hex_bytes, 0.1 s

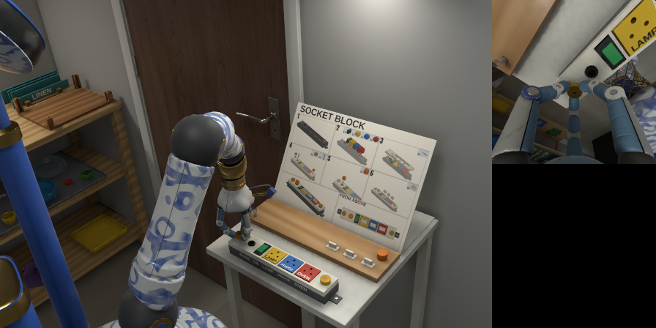R -99 875 1089, 0 100 -1, -49 -1 -87, 19, tips 0 -16 146, 15 9 146, -16 9 146. Base. Camera 934, -5 52 85, 100 10 0

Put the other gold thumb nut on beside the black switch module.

7FF7FF804800800800F88800800800800800800800800800800800800
